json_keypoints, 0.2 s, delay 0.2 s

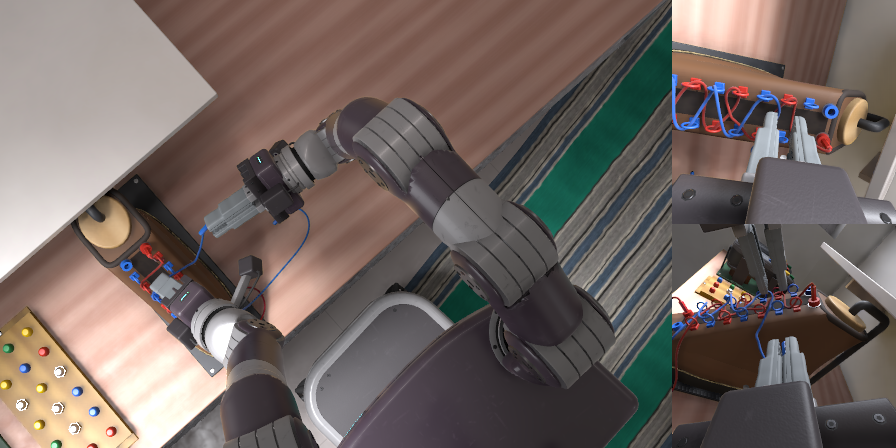R 482 9 1043, 22 96 -14, 70 -6 71, 5. L 464 124 1062, 70 16 -69, 71 -6 70, 15. Base. Camera 258 -5 2266, 8 -9 -99, -73 -69 0
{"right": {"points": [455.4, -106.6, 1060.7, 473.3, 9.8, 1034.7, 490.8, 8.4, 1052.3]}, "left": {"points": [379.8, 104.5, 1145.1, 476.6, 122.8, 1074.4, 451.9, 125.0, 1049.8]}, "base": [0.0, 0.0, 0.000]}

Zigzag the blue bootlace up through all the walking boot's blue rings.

{"right": {"points": [458.4, -57.0, 1052.3, 469.1, 62.1, 1038.1, 483.2, 60.9, 1052.2]}, "left": {"points": [384.3, 103.9, 1142.1, 481.1, 122.2, 1071.3, 456.4, 124.4, 1046.8]}, "base": [0.2, 0.0, 0.000]}
